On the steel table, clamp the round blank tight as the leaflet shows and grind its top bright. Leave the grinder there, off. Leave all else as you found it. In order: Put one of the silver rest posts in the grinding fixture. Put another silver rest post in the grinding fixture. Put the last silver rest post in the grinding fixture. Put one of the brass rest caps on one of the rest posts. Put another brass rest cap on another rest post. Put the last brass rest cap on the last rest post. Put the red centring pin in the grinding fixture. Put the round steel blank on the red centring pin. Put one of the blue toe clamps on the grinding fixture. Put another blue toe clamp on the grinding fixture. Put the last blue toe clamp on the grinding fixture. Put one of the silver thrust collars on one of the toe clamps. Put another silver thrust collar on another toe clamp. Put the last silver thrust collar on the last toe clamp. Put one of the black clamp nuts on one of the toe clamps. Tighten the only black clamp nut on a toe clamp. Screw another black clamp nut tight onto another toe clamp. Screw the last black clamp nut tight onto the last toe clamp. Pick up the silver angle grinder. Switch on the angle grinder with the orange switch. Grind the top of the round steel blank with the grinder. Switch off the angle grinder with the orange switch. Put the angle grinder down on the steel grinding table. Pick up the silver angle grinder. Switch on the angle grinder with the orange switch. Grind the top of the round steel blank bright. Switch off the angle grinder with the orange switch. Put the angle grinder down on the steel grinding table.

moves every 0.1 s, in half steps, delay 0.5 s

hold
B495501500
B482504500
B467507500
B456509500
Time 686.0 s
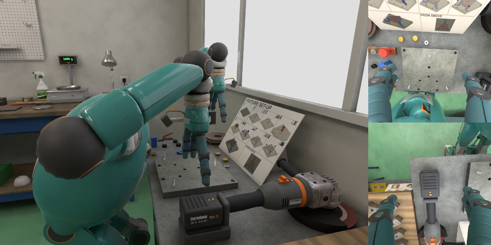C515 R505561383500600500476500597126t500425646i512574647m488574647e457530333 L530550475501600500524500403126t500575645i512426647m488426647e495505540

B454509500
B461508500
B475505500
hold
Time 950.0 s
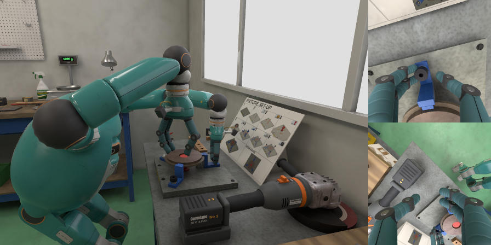C515 R493558401500600500413500550037t500472645i512527646m488527646e441527356 L533596472500600500494500400033t500522645i512474647m488469649e484542527

L485498437i500499500m500499500
L497502462t500498500
Lt500501500
L500502494i500512498
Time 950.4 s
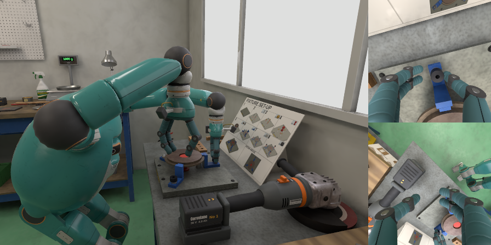C515 R494558401500600500413500550037t500472645i512527646m488527646e441527355 L527597479500600499494499400037t500533647i512479646m488479646e485541540

Li500514498
L520502492i500516497m500501500
L554502490i500518497
L569502500i500521496
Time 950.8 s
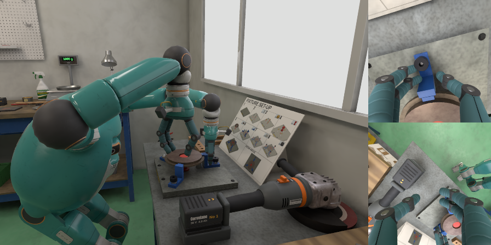C515 R494558401500600500413500550037t500472645i512527646m488527646e442527355 L524597471500600501494501400032t500522645i512468648m488477647e485541534

L547502535i500522495
L510502563i500509498m500511498
L459500553i500496501
L432498512i500491502m500502500e503486561
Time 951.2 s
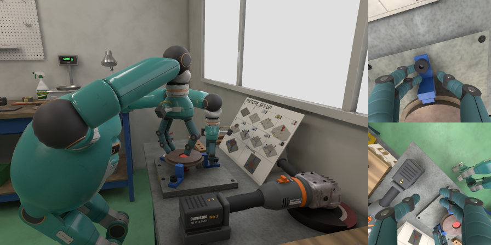C515 R493557401500600500413500550037t500472645i512527646m488527646e441527355 L528597472499600501495501400034t500523645i512468648m488476647e484541530

L442502465t500488498m500499500e499490490
L489498436t500488498i500495501m500499500
L538502447t500497499
L568504479
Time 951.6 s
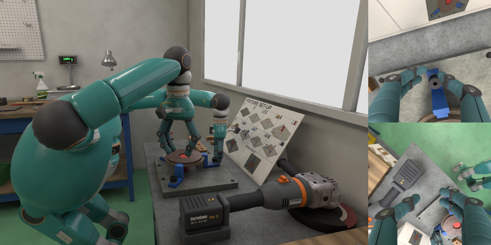C515 R494558401500600500413500550037t500472645i512527646m488527646e441527355 L533597479501600499494499400029t500529647i512487644m488478647e485542535

L553502524t500502500i500514498
L524500563m500512498
L473500559i500503500
L434498524i500499500m500503500
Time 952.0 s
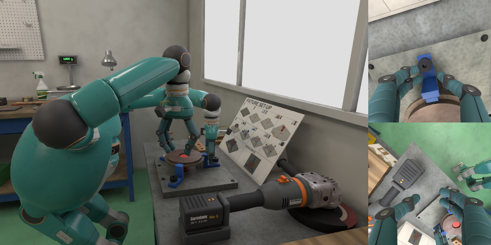C515 R493557401500600500413500550037t500472645i512527646m488527646e441527355 L525597472500600501494501400031t500522645i512468648m488478646e485540535

L433502476t500491499i500499500m500501500
L472500441t500487498m500499500
L521502441t500495499
L563502471t500499500
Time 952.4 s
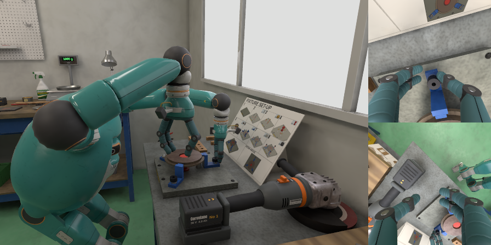C515 R494558401500600500413500550037t500472645i512527646m488527646e441527355 L533597479502600499494499400035t500531647i512479647m488478646e485541538

L562502510t500501500i500513498
L537500553i500513497m500509498
L488502563i500504499m500511498
L441498539i500499500m500504499
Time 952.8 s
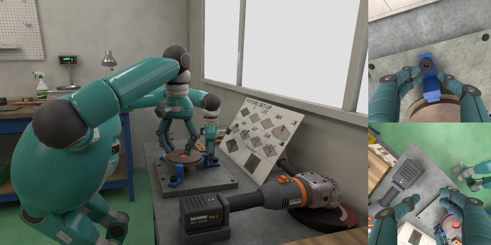C515 R493558401500600500413500550037t500472645i512527646m488527646e441527355 L525597472500600500494500400031t500522645i512471648m488479647e485540537

L430502490i500498501m500501500
L457502449t500486498
L509500437
L555502462t500498500
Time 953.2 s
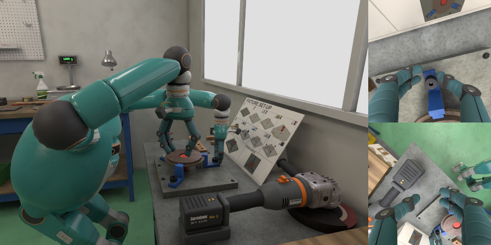C515 R494558401500600500413500550037t500472645i512527646m488527646e441527355 L534597479501600499494499400032t500527646i512480646m488478646e485541537

L567502498t500501500i500510498m500499500
L546500542i500514497
L505502564m500511498
L456500550i500501500
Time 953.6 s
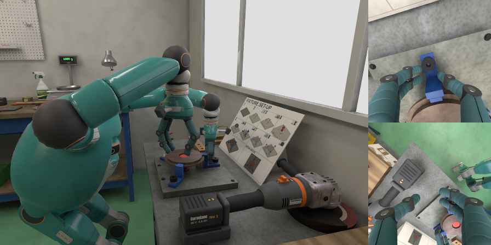C515 R493557401500600500413500550037t500472645i512527646m488527646e441527355 L524597473500600500494500400029t500523645i512474648m488479646e485540538

L432500507m500502500
L446502460t500487498
L495498436t500490498i500499500m500499500
L541502450t500497499
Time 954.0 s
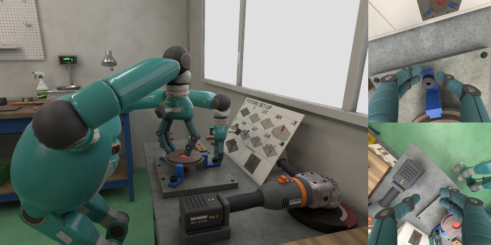C515 R494558401500600500413500550037t500472645i512527646m488527646e441527355 L534597477500600500494500400029t500523645i512479646m488476647e484542530

L568502485t500501500
L550502530t500501500i500515497
L525500564m500511499
L470502556i500503499m500507499
